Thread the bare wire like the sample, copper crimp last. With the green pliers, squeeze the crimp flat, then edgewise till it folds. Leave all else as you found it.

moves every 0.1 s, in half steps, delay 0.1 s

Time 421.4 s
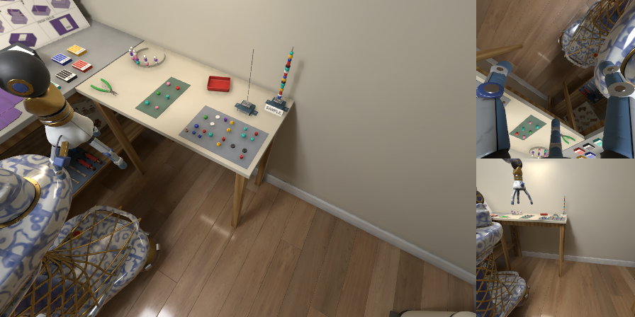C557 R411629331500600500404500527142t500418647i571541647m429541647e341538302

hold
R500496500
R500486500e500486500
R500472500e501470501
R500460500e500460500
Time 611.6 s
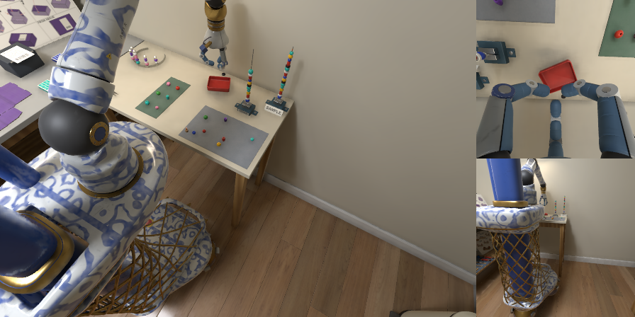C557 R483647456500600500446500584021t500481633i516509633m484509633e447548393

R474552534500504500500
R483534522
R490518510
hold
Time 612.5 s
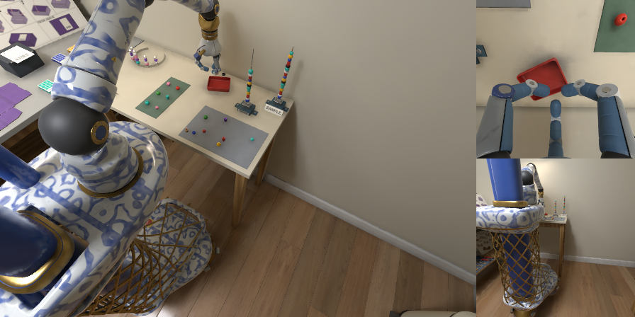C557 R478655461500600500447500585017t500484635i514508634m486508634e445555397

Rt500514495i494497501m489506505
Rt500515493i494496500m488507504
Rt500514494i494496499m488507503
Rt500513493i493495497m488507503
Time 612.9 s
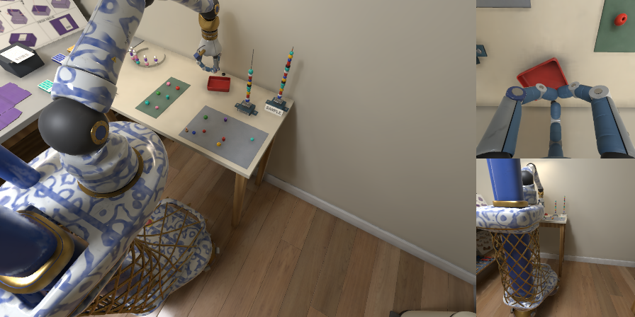C557 R479655461500600500447500585014t500497633i509506636m472516640e445555397

Rt500514492i493494496m489506502
Rt500514491i493493496m492505502
Rt500515490m493504502
Rt500515489m495503502
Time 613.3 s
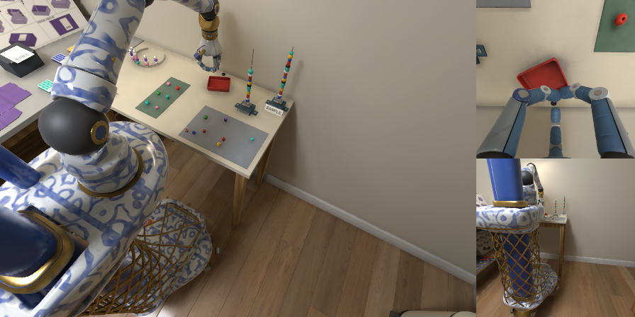C557 R479655461500600500447500585025t500502634i508510637m460523643e445555397

Rt500514490m496502502
Rt500512491m495503502
Rt500511491i494489495
Rt500510492m496502501
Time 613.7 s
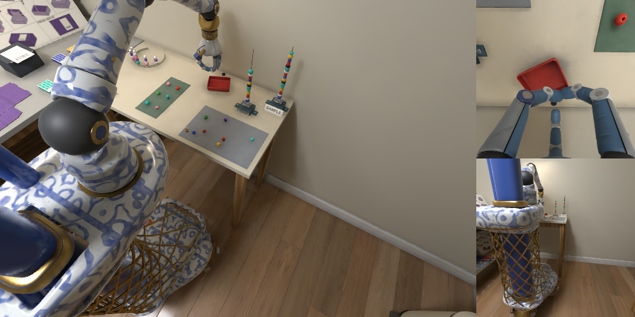C557 R479655461500600500447500585032t500505635i509512638m455526645e445555397

Rm496502501
Rm496502501
Rt500508494m496502501
Rm496502501
Rm496503501
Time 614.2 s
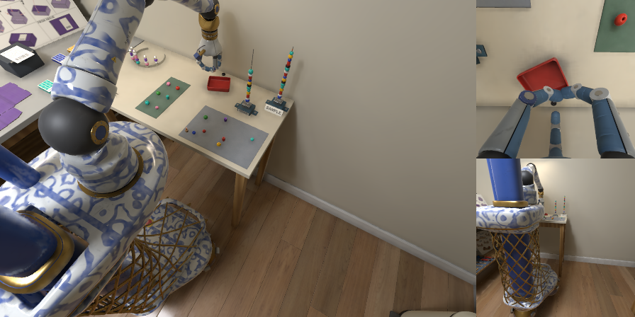C557 R479655461500600500447500585039t500506636i509512638m446531647e445555397

Rt500507494m496503501
Rm496503500
Rm495502500
Rm495502500
Rt500508494m496502500
R500500503500502500500m496502500
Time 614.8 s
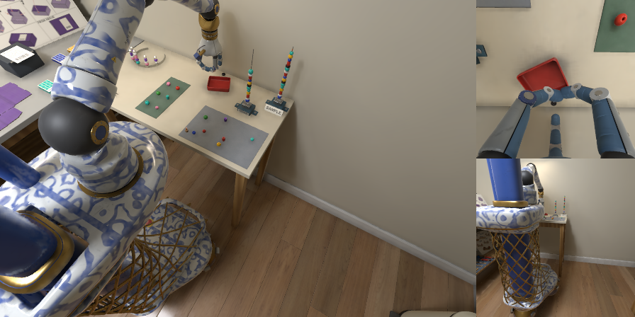C557 R479655461500600500447500585044t500506636i509511638m440534648e445555397

R499502507503512503500m496503500
R494504511503522506500m496503500
R491506517501530507500m496503500
R491508523503534509500m496502499
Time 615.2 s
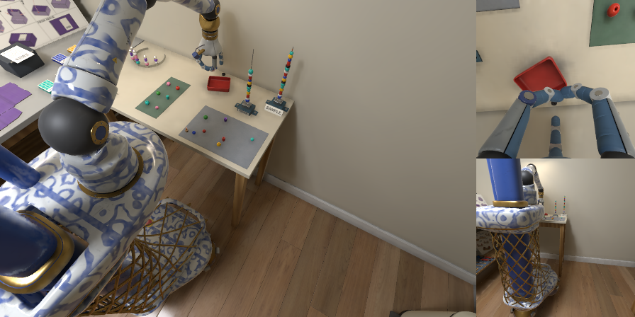C557 R477656463496600501461498592049t500506636i509512638m434538648e446557398

R491508523506536509500m496502499
R491508520506536509500
R490506521503536509500t500507495
R490508521503536509500t500506495
